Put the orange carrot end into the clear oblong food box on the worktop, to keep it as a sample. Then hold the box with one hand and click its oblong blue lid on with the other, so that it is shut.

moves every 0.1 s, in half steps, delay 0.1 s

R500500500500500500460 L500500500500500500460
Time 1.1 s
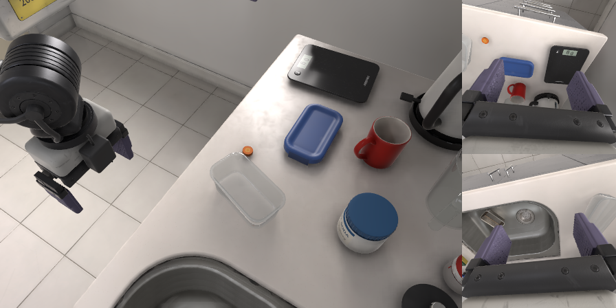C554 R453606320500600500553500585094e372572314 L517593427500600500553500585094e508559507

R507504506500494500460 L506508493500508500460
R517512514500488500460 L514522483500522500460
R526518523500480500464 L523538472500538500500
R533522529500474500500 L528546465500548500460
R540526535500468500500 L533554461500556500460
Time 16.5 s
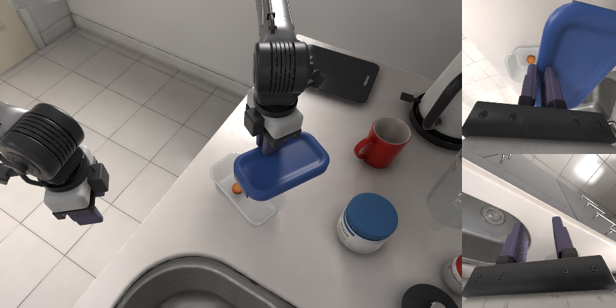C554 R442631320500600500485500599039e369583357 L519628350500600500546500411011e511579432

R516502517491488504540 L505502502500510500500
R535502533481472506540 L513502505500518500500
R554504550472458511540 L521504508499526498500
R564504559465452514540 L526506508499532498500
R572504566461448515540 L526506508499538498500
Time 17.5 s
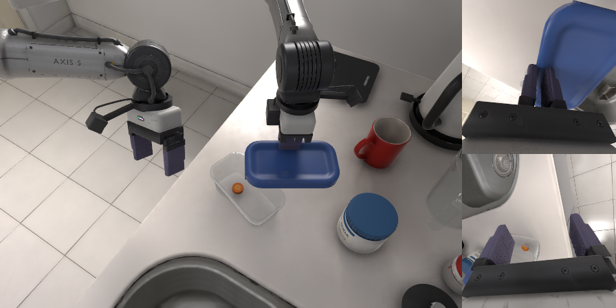C554 R469633345500586449422532553088e387578364 L530630354501600499495499400011e514581434

R561512552461444515500e549488531 L533506509497546499500
R554518546461444515500 L533508509497546499500
R546522539460444514500 L531508510497546499500
R540524535460444514500 L530506508499546498500
R534528526459444516500 L530508508499544498500
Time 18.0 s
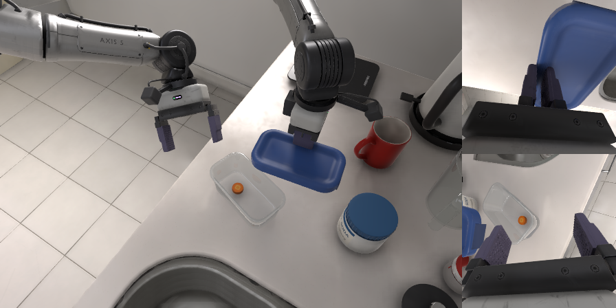C554 R484638359526561425404528489094e401575373 L539632357501600497451498413011e516583437

R529530520459444516500 L527508507499542498500
R523532516463446515500e506514504 L526506508498538501500
R517532514466450513500e495528494 L522504505498532501500e500504500
R512528512472460511500e489536490 L518504505500524500500e498496501
R508520507479472507500e487532491 L512502503499518498500
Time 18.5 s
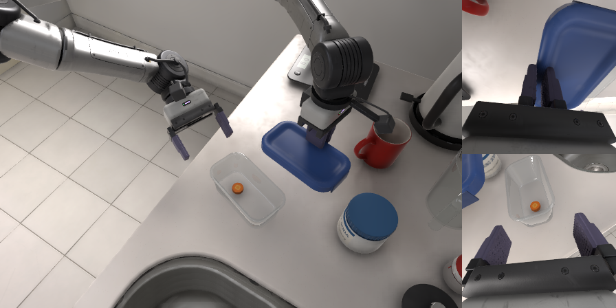C554 R490645363552543426417506445094e403579374 L545634358500600496427497431011e517584437

R506512504489484505500e490522493 L507502501500512500500
R503504501496494502500 L503500501
hold
hold
R506514493
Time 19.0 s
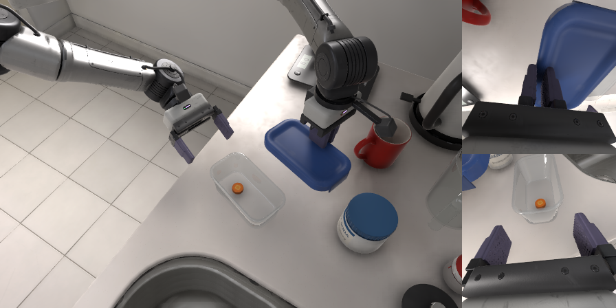C554 R491648364558539429423500437094e401583373 L546634359500600496423497437011e516583437

R511530486
R516542482e502550505
R518542477e498558505
R523534468
R527520463
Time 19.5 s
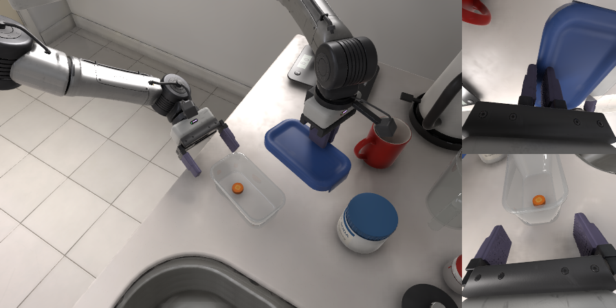C554 R494656359558539429423500437094e401592374 L546634359500600496423497437011e517584437

R529510467e508530512
R523504474e501532508
R510502484e499522503
R504500494
hold
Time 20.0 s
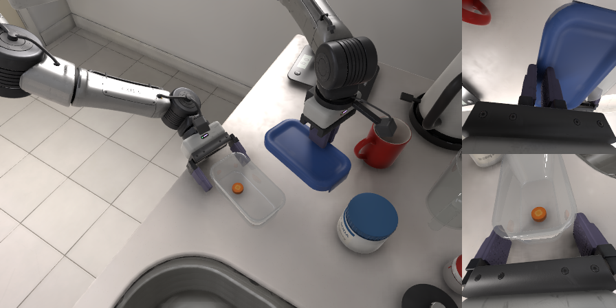C554 R500658352558539429423500437094e403600377 L546634359500600496423497437011e516584437

hold
hold
hold
R500500500500500500494 L482500489497500499500
L462502473496500500500
L444502464494500501500
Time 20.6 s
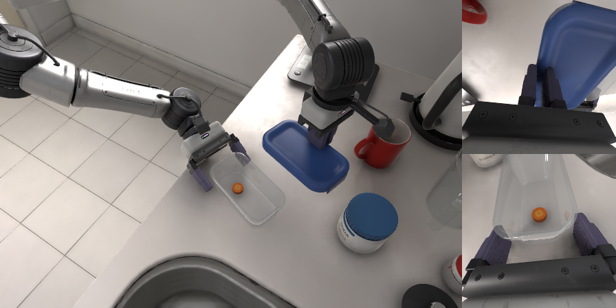C554 R500658352558539429423500437094e403599377 L544634357500600495423497437011e517584437

R497500499500500500494 L435502459492500501500
R500500500500500500494 L434502460491502500500
R501500502500500500494 L433506462491502500500
R500500500500500500494 L431510478494500501500e499500498
R500500500500500500494 L436516498494500501500
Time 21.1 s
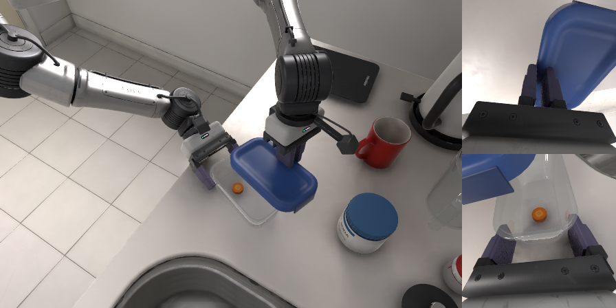C554 R500658352558539429423500437079e403599377 L527635347500599488422493438011e513585433

R500500500 L452516515
R501500502500500500494 L470516522
L485508516
L494504507
hold
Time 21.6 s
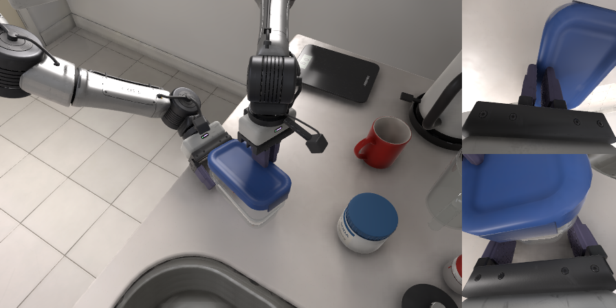C554 R500658352558539429423500437078e403599377 L517639350500599486422491438011e518586438

hold
hold
L500504500
L500510500
L498512501
L498512501
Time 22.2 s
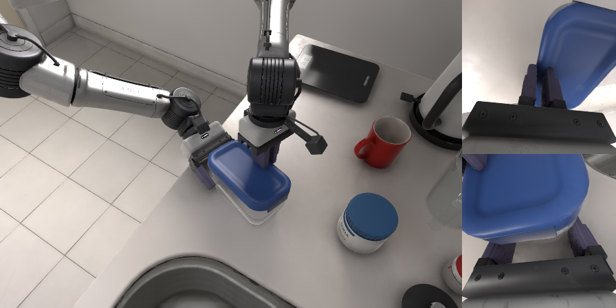C554 R500658352558539429423500437078e403599377 L517640350500599486422491438011e518586438

L500512500
L502512499
L500510500
L500510500
L499510498
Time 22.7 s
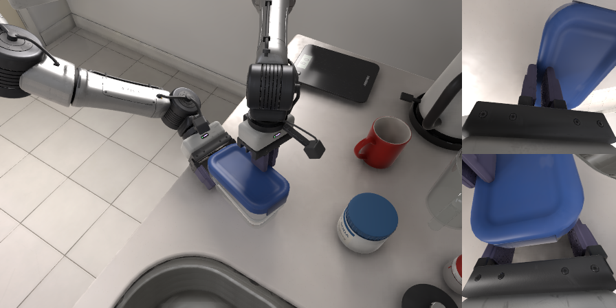C554 R500658352558539429423500437078e403599377 L517643350500599486422491438011e517588438

L499506494
L500502489
L500500489
L498500490503500501500
L499504492506500499500
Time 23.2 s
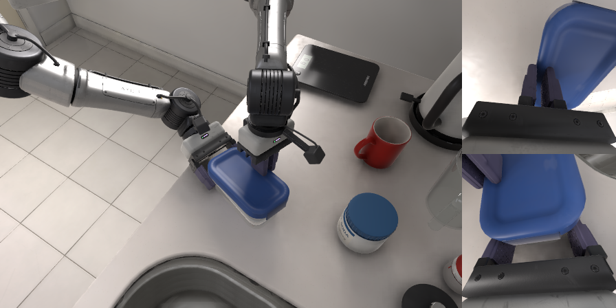C554 R500658352558539429423500437078e403599377 L517644349500599487422491438011e516589436

L499506494508500499500
L500508496510500498500
L500508496511498500500
L500508496511498500500
L499508498510498498500
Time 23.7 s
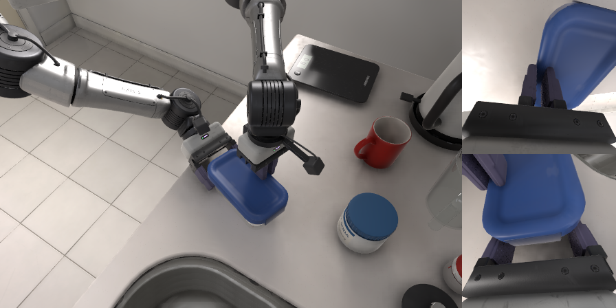C554 R500658352558539428422500437078e403599377 L517646348499600497422497438011e510589431

L500506500
L501504502
L503504503
L502508504
L501510502500500500500
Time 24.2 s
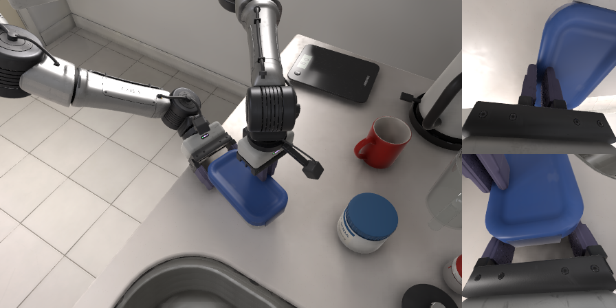C554 R500658352558539429422500437078e403599377 L517647348500600500422500437011e507590429

L501514502
L501516502
L501518502
L501522502
L501524502
L500500500500500500500
hold
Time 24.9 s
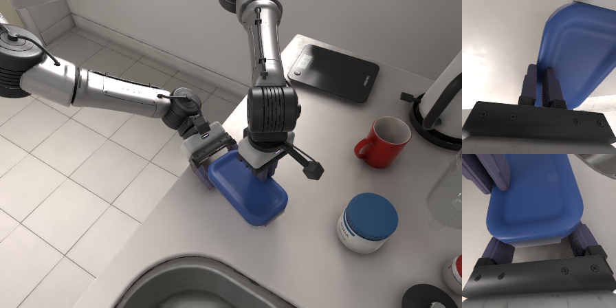C554 R500658352558539428422500437078e403599377 L517647348500600500422499438011e507591429

hold
hold
hold
L500502500
L500500500
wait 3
R498500501500500500516 L500500500500500500512
hold
hold
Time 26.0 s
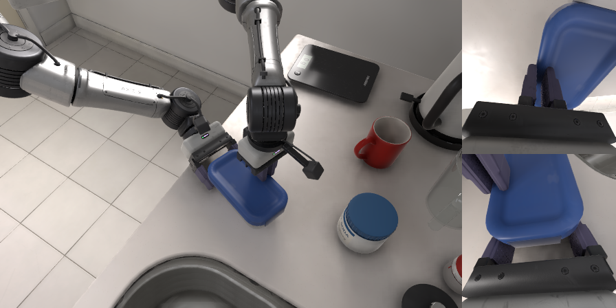C554 R500658352558539428422500437078e403599377 L517647348500600500422500438011e507591429

hold
hold
hold
hold
hold
R489500514 L500480500
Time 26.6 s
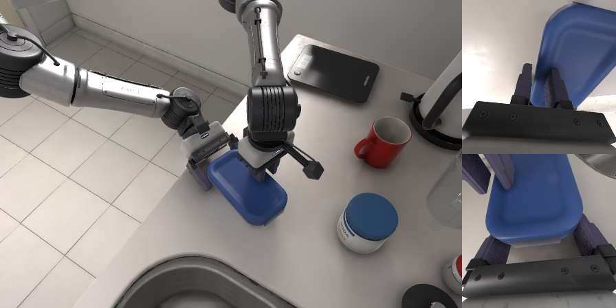C554 R500658352558539429422500437094e403599377 L517647348500600500422500437023e507591429

R475498533 L501456502
R459490551 L503430507
R452480559 L506416519
R452458559 L512406532
R461438550 L514412540
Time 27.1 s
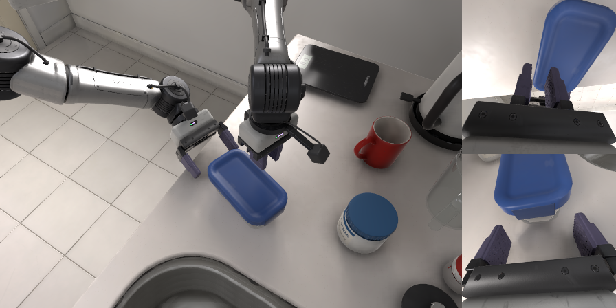C554 R492656362558539429423500437094e398597373 L518634350500600500422500438023e511584432

R471438537e486450484 L513428538e535456535
R478452525 L509446529
R489472514 L505470515
R495490504 L501490506
hold
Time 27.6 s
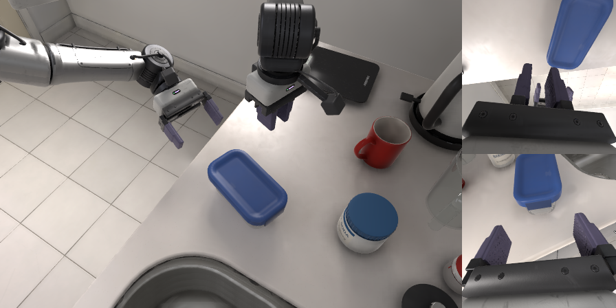C554 R485643371558539429423500437094e395587369 L520617358500600500422500437023e519575440

hold
hold
hold
hold
hold
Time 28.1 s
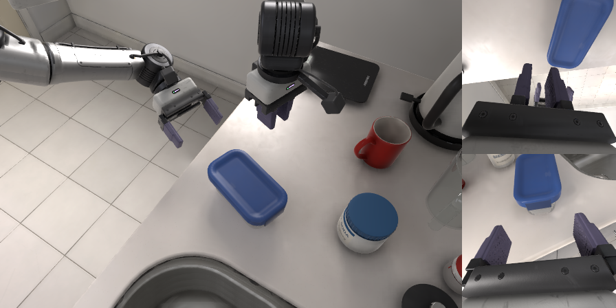C554 R485643371558539428422500437094e395587369 L520617358500600500422500437023e519575440

hold
hold
hold
hold
hold
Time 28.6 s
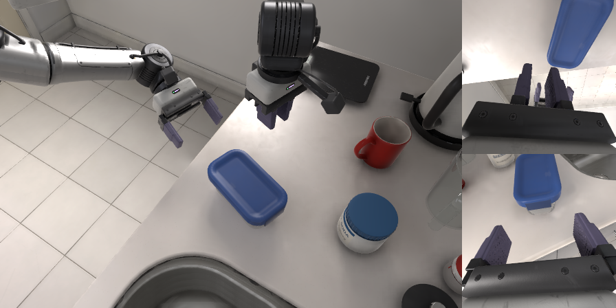C554 R485643371558539428422500437094e395587369 L520617358500600500422500437023e519575440

done
